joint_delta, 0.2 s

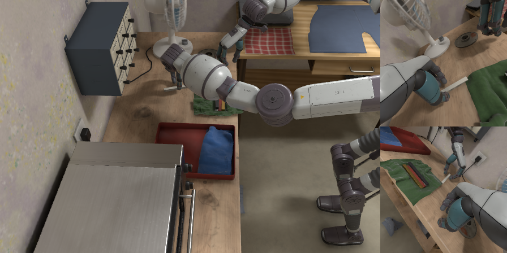R joints 80 73 -64 115 64 -50 20, 669 -337 877, 0 -1 -100, 91 42 -1, 24, tips 21 36 153, 30 80 155, 6 81 154. L joints 98 1 -67 44 83 -62 -40, 900 -186 858, -1 0 -100, -28 96 1, 26, tips 21 -35 153, 30 -81 154, 5 -81 155. Torso joints 436. Base. Camera 700 984 1855, 9 -67 -74, -100 -9 -4

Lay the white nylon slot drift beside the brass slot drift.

R500500500500500500500501t500499501i500500500m500500500 L495503500505497507498501t500500500i500499501m500500500 B500500500
